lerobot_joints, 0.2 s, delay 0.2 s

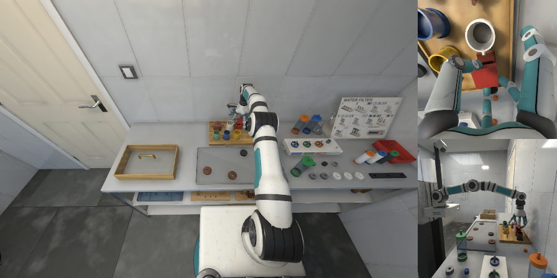R joints 4 68 39 0 72 59, 800 -58 101, 0 0 -100, 45 -89 0, 46, tips 0 -30 146, 89 -29 145, 17 25 146, -21 27 147, -95 -31 143. Torso joints 699. Base. Camera 21 186 820, 64 -1 -77, -1 -100 0
{"j1.pos": 4.5, "j2.pos": 68.3, "j3.pos": 39.4, "j4.pos": -0.2, "j5.pos": 72.1, "j6.pos": 58.7, "grip.pos": 29, "thumb_x.pos": 0.0, "thumb_y.pos": -29.9, "thumb_z.pos": 146.0, "index_x.pos": 89.3, "index_y.pos": -29.0, "index_z.pos": 144.7, "middle_x.pos": 16.9, "middle_y.pos": 24.9, "middle_z.pos": 145.8, "ring_x.pos": -20.6, "ring_y.pos": 26.8, "ring_z.pos": 146.6, "little_x.pos": -95.3, "little_y.pos": -31.0, "little_z.pos": 142.8, "t1.pos": 698.9, "forward.pos": 0.0, "left.pos": 0.0, "turn_left.pos": 0.0}

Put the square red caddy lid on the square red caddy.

{"j1.pos": 4.4, "j2.pos": 70.4, "j3.pos": 37.3, "j4.pos": -0.2, "j5.pos": 72.0, "j6.pos": 58.8, "grip.pos": 20, "thumb_x.pos": -1.0, "thumb_y.pos": -16.8, "thumb_z.pos": 140.1, "index_x.pos": 89.0, "index_y.pos": -29.0, "index_z.pos": 144.9, "middle_x.pos": 8.8, "middle_y.pos": 19.7, "middle_z.pos": 142.6, "ring_x.pos": -8.6, "ring_y.pos": 11.8, "ring_z.pos": 138.6, "little_x.pos": -95.0, "little_y.pos": -30.9, "little_z.pos": 142.9, "t1.pos": 698.9, "forward.pos": 0.1, "left.pos": 0.0, "turn_left.pos": 0.0}
